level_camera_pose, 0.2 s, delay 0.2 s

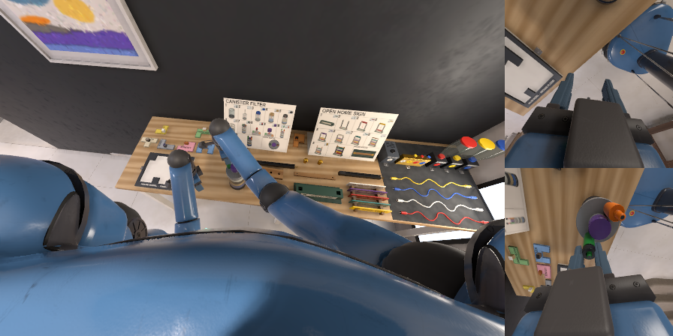R -120 705 412, 0 100 0, 28 0 -96, 23. L -261 746 304, 0 100 0, 52 0 -86, 56. Base. Camera 947, 0 89 46, 100 0 0
R470676353500600500528500404023 L435687326500600500552500414056 B500500500

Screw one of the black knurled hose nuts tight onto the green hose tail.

R470676353500600500439500421033
